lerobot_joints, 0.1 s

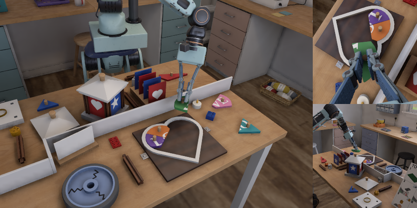R joints 12 50 57 98 99 -67 110, 603 159 127, 42 -28 -86, -54 -84 1, 12. Torso joints 330. Base. Camera 1282 -181 674, -74 26 -62, 30 95 4
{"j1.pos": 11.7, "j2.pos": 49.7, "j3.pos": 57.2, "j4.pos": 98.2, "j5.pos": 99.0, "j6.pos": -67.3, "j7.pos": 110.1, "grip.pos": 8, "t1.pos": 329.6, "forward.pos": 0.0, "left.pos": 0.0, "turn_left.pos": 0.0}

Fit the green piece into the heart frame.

{"j1.pos": 8.4, "j2.pos": 52.8, "j3.pos": 54.1, "j4.pos": 91.9, "j5.pos": 100.8, "j6.pos": -71.1, "j7.pos": 114.8, "grip.pos": 0, "t1.pos": 329.6, "forward.pos": -0.1, "left.pos": 0.0, "turn_left.pos": 0.0}
